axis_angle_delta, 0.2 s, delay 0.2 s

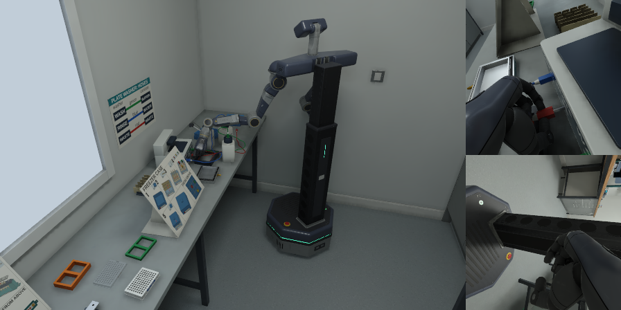R 149 -173 628, 0 71 -71, -100 -6 -6, 13, tips 17 27 106, 17 67 108, 6 43 74, -10 41 66, -22 39 60. L 223 745 837, 18 31 -93, 86 -51 0, 4, tips 17 -34 106, 19 -59 108, 6 -46 62, -10 -43 56, -22 -42 50. Base. Camera -1568 1347 1906, 78 -38 -49, -45 -89 -2

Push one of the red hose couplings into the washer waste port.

right position: 0.0 0.1 0.0; gripper: 1.3; thumb: 0.0 0.0 0.0; index: 0.0 0.0 0.0; middle: 0.0 0.0 0.0; ring: 0.0 0.0 0.0; little: 0.1 0.0 -0.1
left position: 0.5 0.4 0.1; rotation: 0.48 -0.45 0.75 0.7; gripper: 0.0; thumb: 0.3 -1.5 -0.8; index: 0.2 1.5 -0.8; middle: 0.0 0.1 0.1; ring: 0.0 0.0 0.0; little: 0.1 0.1 0.1
base: 0.0 0.0 0.0
